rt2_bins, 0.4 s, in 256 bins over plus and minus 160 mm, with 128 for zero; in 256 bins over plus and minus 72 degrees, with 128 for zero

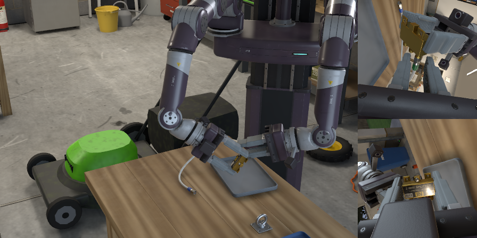R 523 -72 105, -2 85 -53, 17 -52 -84, 54. L 472 -63 119, 3 -96 -29, 10 -29 95, 25. Camera 1724 68 818, -87 -22 -43, -24 97 -2

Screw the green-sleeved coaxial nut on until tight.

0 128 128 128 128 128 128 135 128 129 128 123 126 128 255
